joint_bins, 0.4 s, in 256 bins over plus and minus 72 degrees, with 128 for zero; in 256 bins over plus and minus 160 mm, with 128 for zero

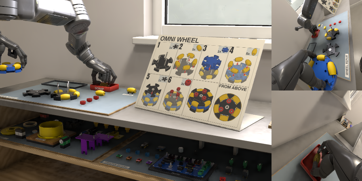R joints 88 3 -119 46 -114 76 -50, 658 -139 26, 17 3 -99, 33 -94 2, 19, tips 17 24 107, 17 70 108, 6 45 63, -10 44 56, -22 42 50. L joints 50 61 -49 119 72 -63 0, 433 199 126, 0 0 -100, -65 76 0, 87, tips 15 4 124, 23 -97 125, 7 -98 125, -10 -43 56, -22 -42 51. Torso joints 251. Base. Camera -662 -1024 361, 86 47 -22, 48 -88 -1

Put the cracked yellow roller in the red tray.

128 128 128 127 128 128 128 9 128 128 128 128 128 128 128 128 128 128 128 128 128 128 128 128 128 128 128 128 128 128 192 128 128 128 128 128 128 128 128 128 128 128 128 128 128 128 128 128 128 128
